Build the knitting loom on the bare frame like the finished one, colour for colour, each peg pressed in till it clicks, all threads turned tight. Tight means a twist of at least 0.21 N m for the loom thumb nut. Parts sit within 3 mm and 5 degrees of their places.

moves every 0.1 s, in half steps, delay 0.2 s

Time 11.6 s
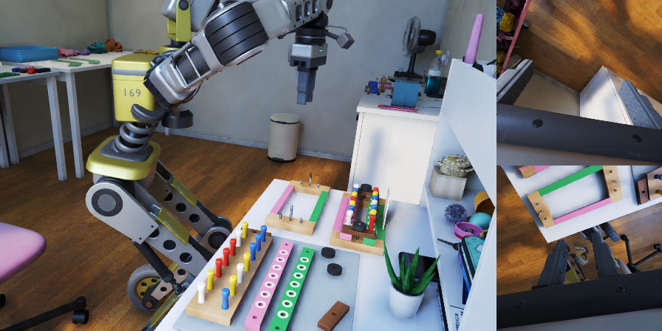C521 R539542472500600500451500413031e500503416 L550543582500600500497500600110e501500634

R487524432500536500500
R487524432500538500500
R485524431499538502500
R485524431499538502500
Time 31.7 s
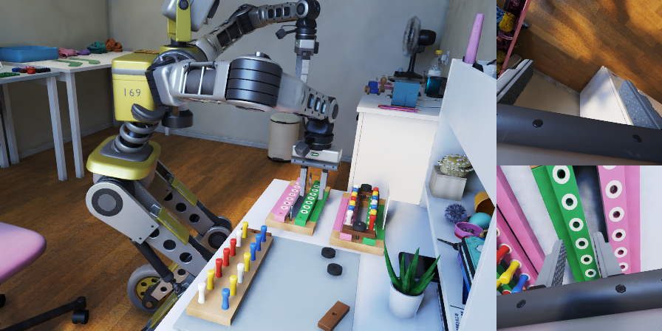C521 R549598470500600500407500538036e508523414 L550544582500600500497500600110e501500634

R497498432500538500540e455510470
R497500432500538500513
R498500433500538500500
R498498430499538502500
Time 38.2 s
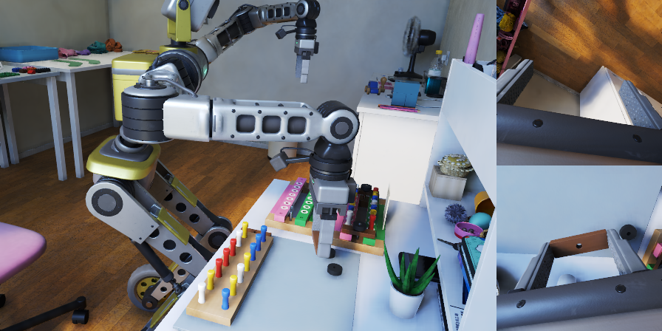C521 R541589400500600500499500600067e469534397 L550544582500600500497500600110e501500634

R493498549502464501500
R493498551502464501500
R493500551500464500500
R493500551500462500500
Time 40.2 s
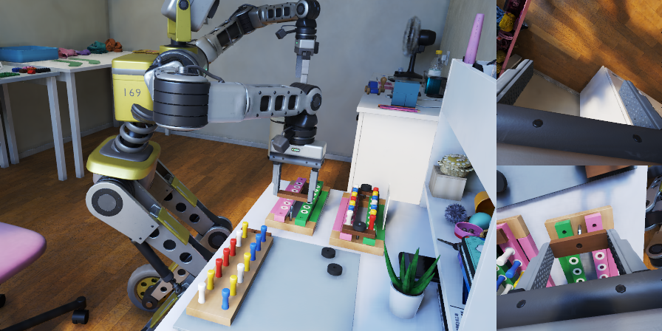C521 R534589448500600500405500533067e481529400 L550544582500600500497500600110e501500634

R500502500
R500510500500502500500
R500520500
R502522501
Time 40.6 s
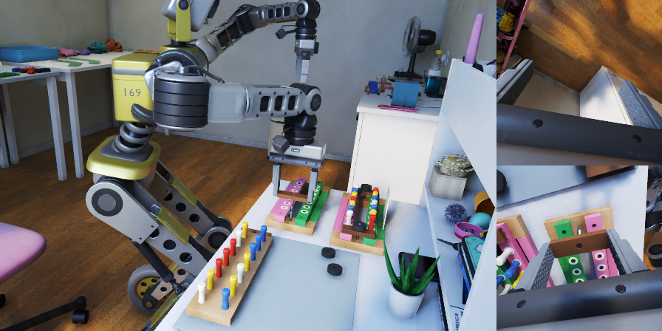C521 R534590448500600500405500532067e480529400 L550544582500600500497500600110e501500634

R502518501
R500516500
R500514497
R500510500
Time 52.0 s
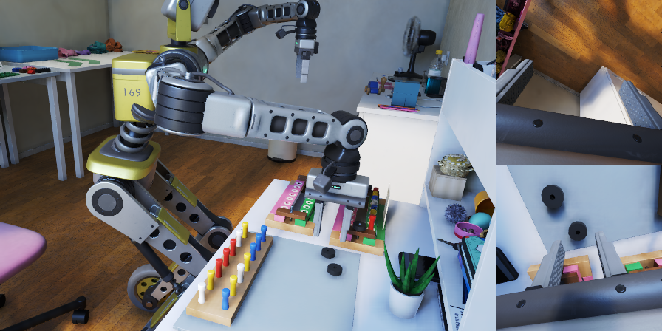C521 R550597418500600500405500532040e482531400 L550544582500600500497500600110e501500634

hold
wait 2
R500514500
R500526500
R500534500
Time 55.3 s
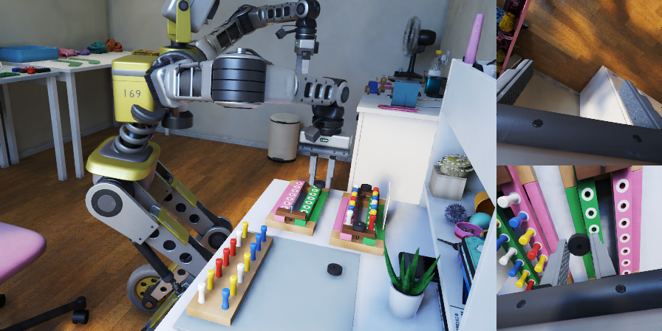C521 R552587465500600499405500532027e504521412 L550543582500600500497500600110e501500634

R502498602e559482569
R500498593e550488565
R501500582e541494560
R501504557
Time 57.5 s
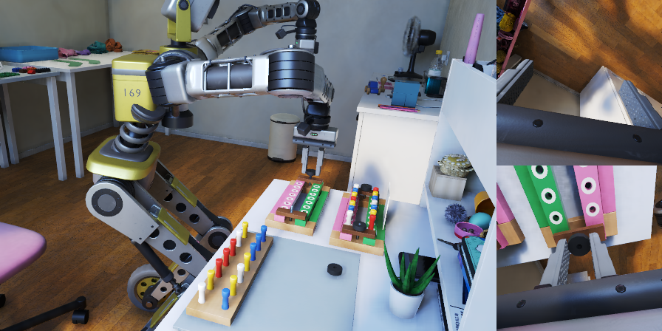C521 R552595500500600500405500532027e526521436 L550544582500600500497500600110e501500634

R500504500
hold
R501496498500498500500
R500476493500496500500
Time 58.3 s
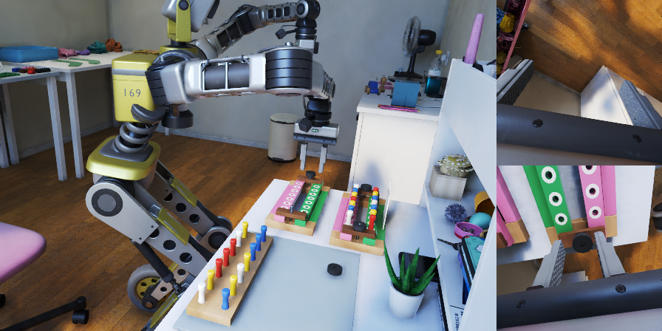C521 R552591497500600500404500527039e525519434 L550544582500600500500500600110e501500634

R499502404500462500500e444506434 L500500500500554500500
R499504404499462502500e444512441 L500500500500554500500
R499506404499462502500e442516444 L500500500500552500500
R499506404500462500500e443516452 L500500500500532500500
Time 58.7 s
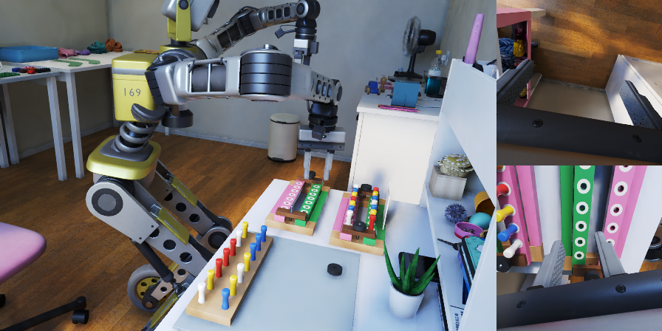C521 R552590477500600501400500501039e514520420 L550544582500600500539500592110e502501634

R499506404498462499500
R499506404498462499500
R499504404500462500500
R499506404499462502500 L500500500500500500500
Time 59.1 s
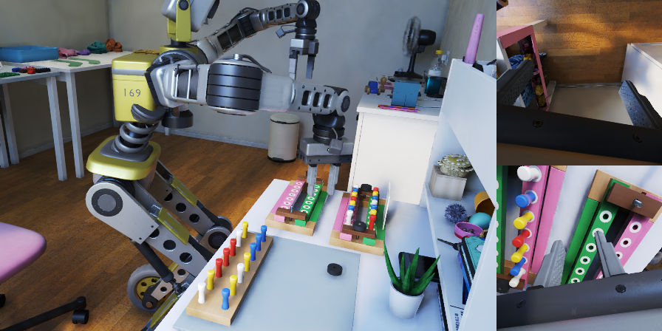C521 R552592456500600500404500473039e501524409 L550544582500600500556500583110e502503634

R499506404499462502500
R501506405500462500500
R499504404498462499500
R499504404498462499500
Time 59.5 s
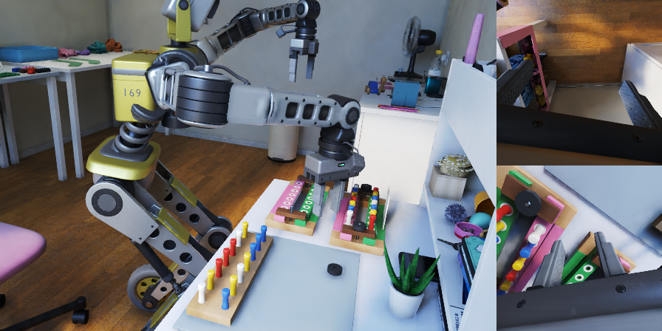C521 R551593435500600501415500447039e489528402 L550544582500600500556500583110e502503634

R500504407500462500500
R499506411499464502500
R499508421497468500500
R501514447498478499500
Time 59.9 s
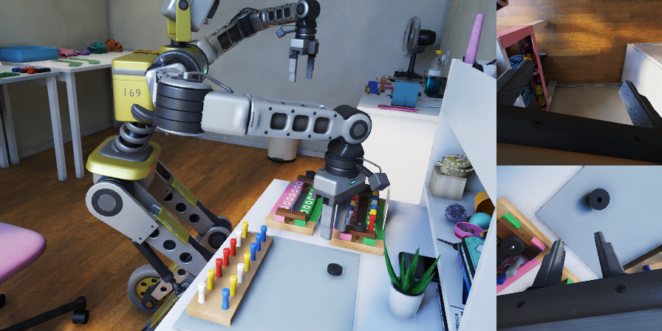C521 R551594414500600501433501426039e481531400 L550544582500600500556500583110e502503634

R501520471498488499500
R501516488500494500500
R500506497
hold
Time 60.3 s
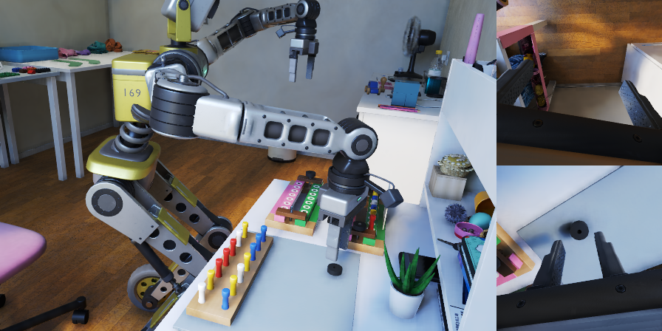C521 R551597404500600500444500417039e480532399 L550544582500600500556500583110e502503634

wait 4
R502500501
hold
hold
hold
R500514500e502494504
R500526500
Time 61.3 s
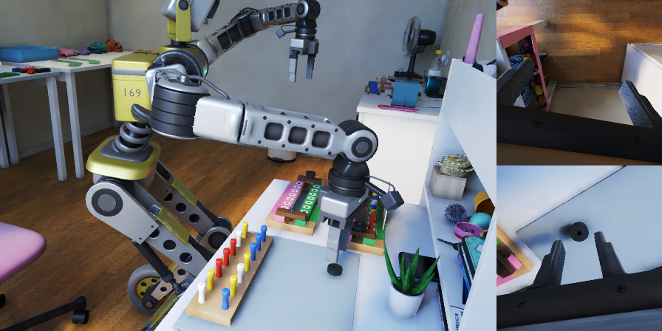C521 R551597404500600500445500417039e480532399 L550544582500600500556500583110e502503634

R500530500
R500532500
R500528500
R500520500
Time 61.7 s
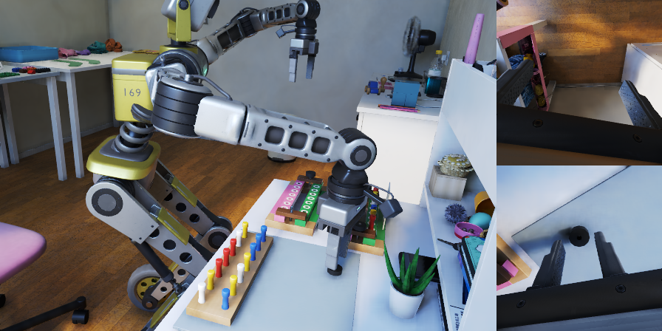C521 R551602404500600500445500417039e481531400 L550544582500600500556500583110e502503634

R500510500
hold
hold
R500500500500500500461
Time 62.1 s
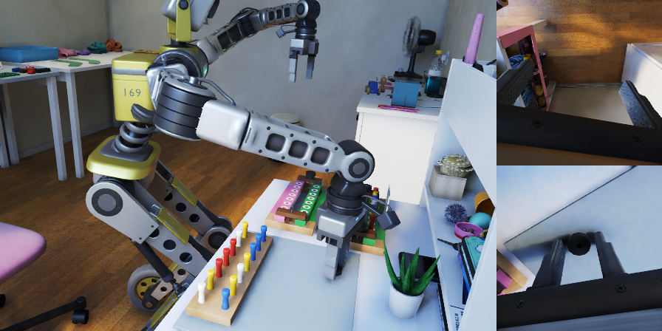C521 R551606404500600500445500417039e482532400 L550544582500600500556500583110e502503634

hold
hold
hold
hold
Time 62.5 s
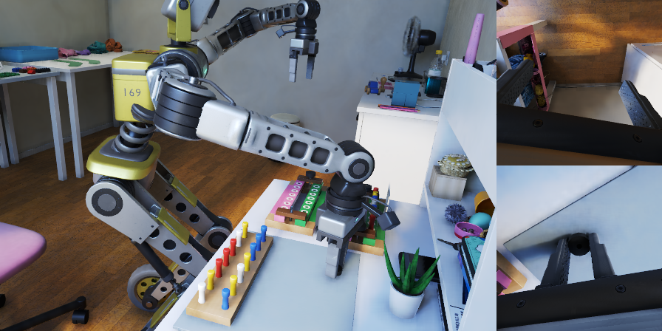C521 R551606404500600500445500417025e482532400 L550544582500600500556500583110e502503634

hold
R500476500 L501502481500508500500
R499452502 L502506460500518500500
R495430511500496500500 L502512438500528500500
R490420525500488500500 L503516423500534500460e537490455
R482438546500478500500 L503518416500538500460e539488449
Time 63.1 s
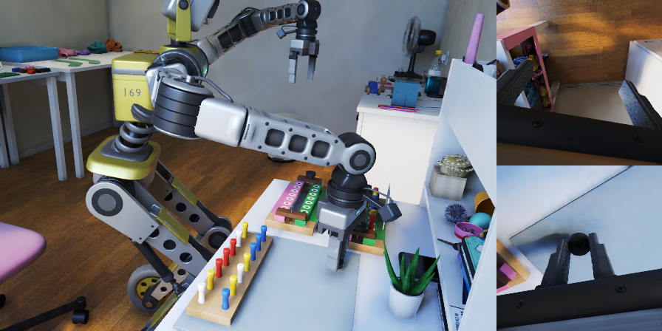C521 R551601404500600500445500417025e480532400 L550544578500600500561500579110e505502632

R474468565499470502500 L503520416500538500460e541494446
R471486572499466502500 L503520416500538500472e539500444
R470494574502464501500 L504518417498538499500e537502441
R470498574502464501500 L503518416498538499500e535504439
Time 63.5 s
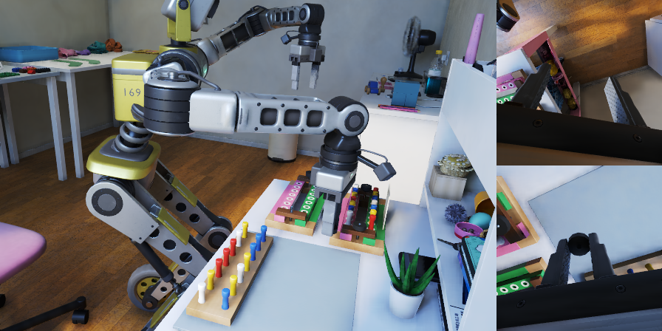C521 R547588414500600500458500409025e477531399 L551548560500600500580500560068e513500621

R471498575502466501500 L504520417500536500500e533506435
R471496575500466500500 L504520417500536500500e531508431
R471496572500466500500 L503520416500538500500e527510431
R474496568502468501500 L502520418498538499500
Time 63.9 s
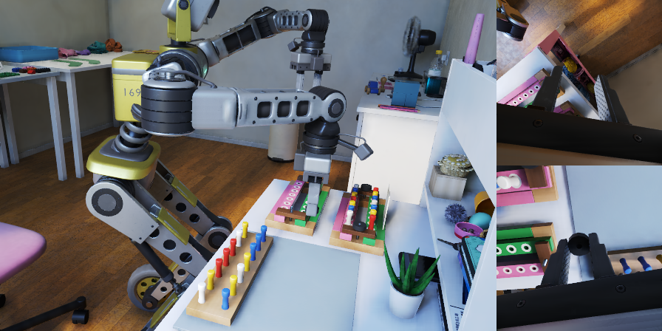C521 R541587430500600500483500401025e476531399 L551552542500600500594500535042e521501607

R478500558502472501500 L504520417498538499500
R483506542502480501500 L504518417500536500500
R490512525500490500500 L503520416500536500500
R496510509500496500500 L503524416498538499500e507516421
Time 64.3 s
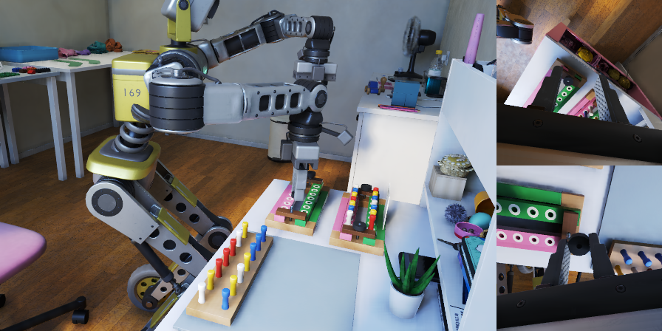C521 R535587444500600499507500400025e479530399 L552557524500600500600500507042e526504591

L502534421498536499500
R500500500 L502558438500528500500
L503586458500518500500
L502594480498510499500
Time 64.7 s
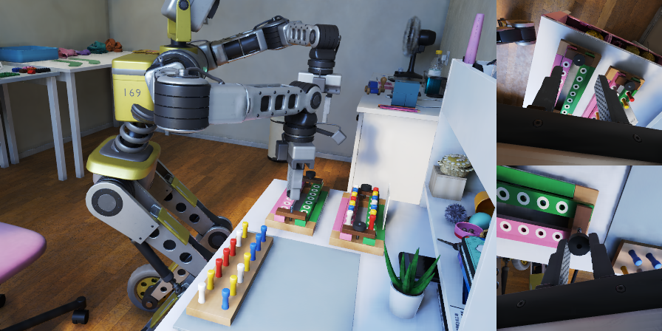C521 R534589448500600500512500401025e481530400 L552562506500600500598500479042e528509574

R500500500 L500588493e509538494
L500568500
L499546502
L500524503
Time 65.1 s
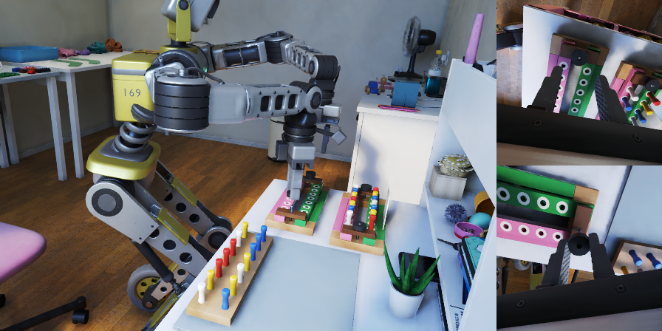C521 R534588448500600500512500401025e481530400 L553581500500600500595500470042e530519568

hold
hold
hold
hold
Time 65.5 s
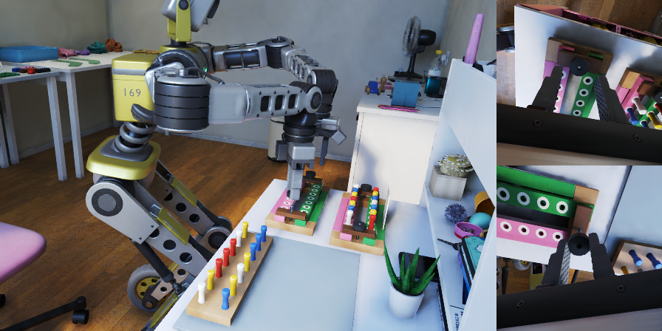C521 R534589448500600500512500401025e481530400 L553587500500600500595500470042e531522569

R500512500 L500512500
R502522501 L500526500
R503522500 L500534500
R501518498 L500534500
R500516500 L498528499
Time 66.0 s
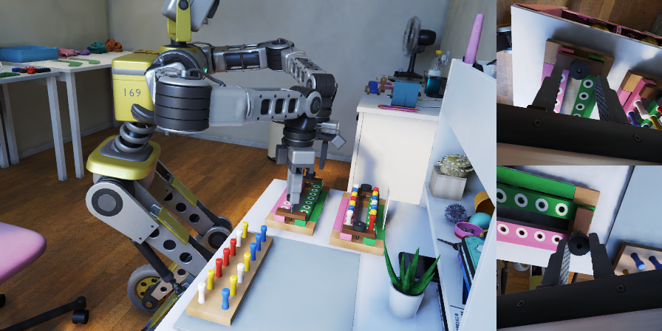C521 R534592448500600500512500401025e481530400 L553591501500600500595500470042e531523569

R500514500 L500520500
R500510500
L500502500
hold
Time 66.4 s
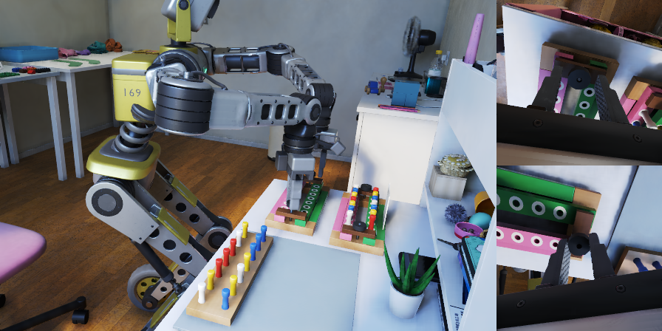C521 R534595448500600500512500401025e481531400 L553596501500600500595500470042e531527568

hold
R500506500 L500500500500500500460
R500510500500504500500 L500500500500504500460
R500508500500524500500 L500500500500524500460
R500502500500548500500e500494500 L500502500500548500490e500498497
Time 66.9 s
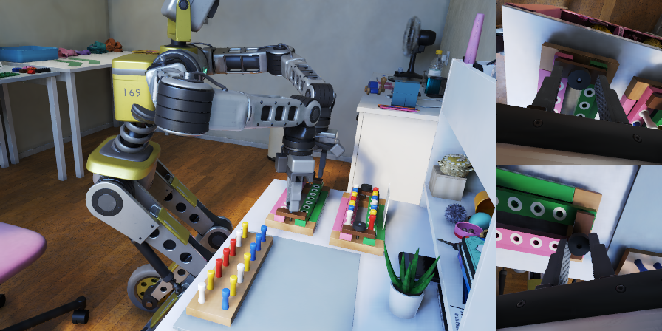C521 R534596448500600500512500401025e482531400 L552596500500600500595500470029e531527568

R500500500500574500500 L500502500500574500490
R500500500500592500500 L500500500500592500490
R500500500500600500500 L500500500500600500500
R500500500500602500500 L500500500500602500500e501506498
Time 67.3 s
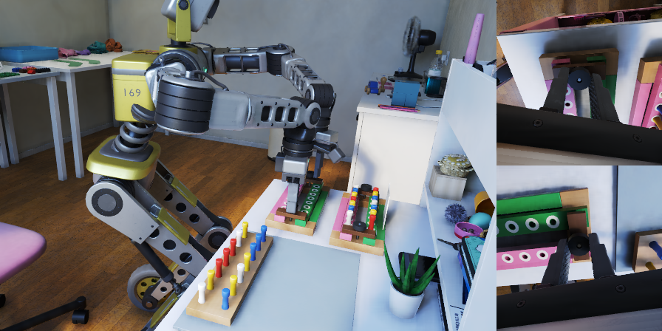C521 R534596448500600500470500405025e482530400 L552596500500600500574500433027e531527568

R500500500500602500500 L500500500500602500500
R500500500500602500500 L501500498500602500500
R500500500500602500500 L501500498500602500500e500506500
R500500500500600500500 L498500499500602500500
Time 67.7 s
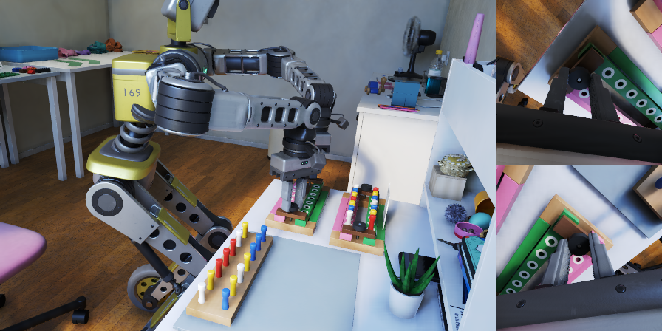C521 R534596448500600500412500452025e482531400 L552596501500600500508500400027e532529569

R500500500500600500500 L498500499500602500500e500502500
R500500500500598500500 L498500499500598500500
R500500500500584500500 L498500499500584500500
R500500500500564500500 L498500499500564500500
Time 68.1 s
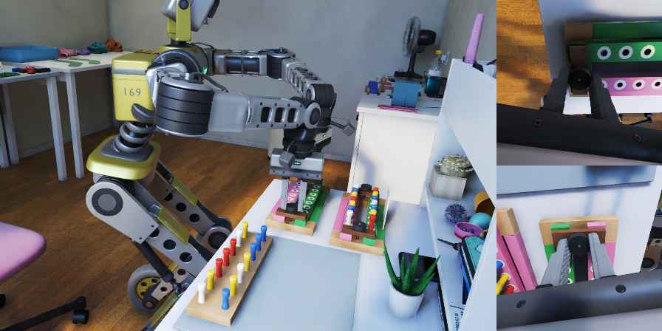C521 R534596448500600500403500525025e481531400 L553596501500600500437500422027e532530569

R500500500500536500500 L498500499500536500500
Le500494497
R500500500500502500500e502492501 Le498492496
hold
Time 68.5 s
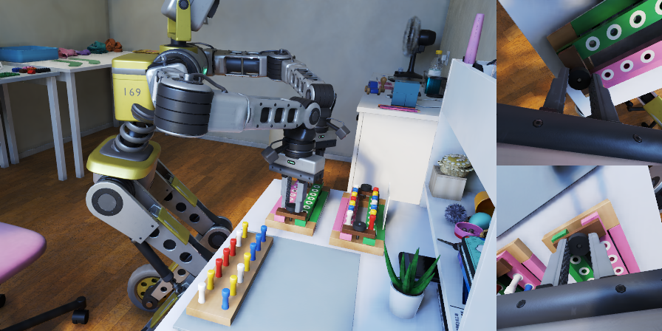C521 R534596448500600500420500560025e481531400 L553596501500600500412500452027e532532569

hold
hold
R500500500500500500513 L498500499500500500511
hold
hold
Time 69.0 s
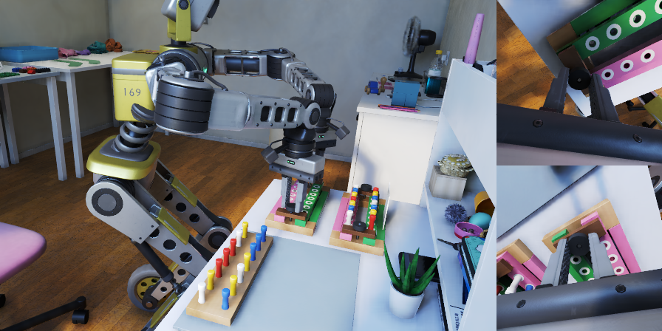C521 R534596448500600500420500560025e481530400 L553596501500600500412500452027e532531569

hold
R500500500500496500500 L502500501500496500500
R500500500500480500500 L502500501500476500500
R500500500500462500500 L502500501500450500500
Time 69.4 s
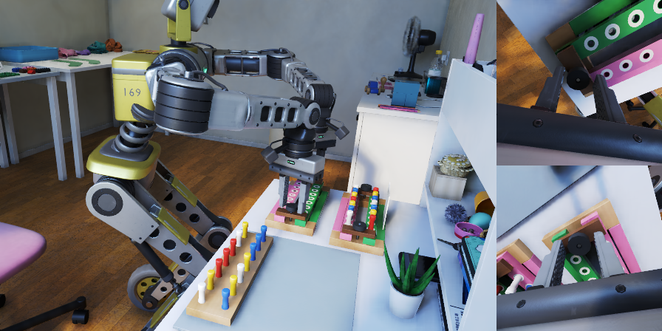C521 R534596448500600500420500560038e481530400 L552596500500600500412500452038e532531569

R500500500500452500500 L500500500500422500500
R500500500500450500500 L500500500500404500500e499492502
R500500500500450500500 L500500500500396500500
R500500500500450500500 L500500500500394500500
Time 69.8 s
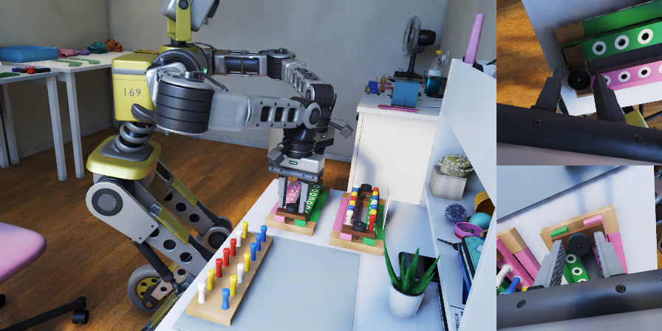C521 R534596448500600500408500539038e481530400 L553596500500600500434500425038e532531569

R500500500500452500500 L500500500500394500500e500492497
R500500500500452500500 L500500500500392500500
R500500500500450500500 L500500500500392500500
R500500500500450500500 L500500500500394500500e499490494
